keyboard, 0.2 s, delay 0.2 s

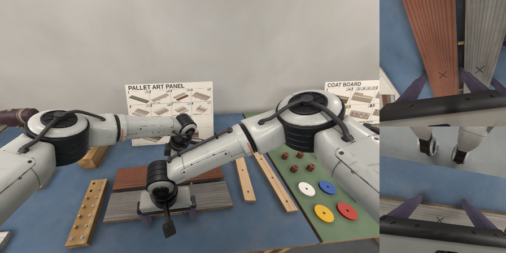R -64 561 186, 0 100 0, -99 0 -11, 128. L -83 557 362, -26 96 -4, 12 0 -99, 103. Base. Head 0 40. Camera 575, 0 64 77, 100 0 0

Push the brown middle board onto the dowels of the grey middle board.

L> r11 w6 e6 l1 z25
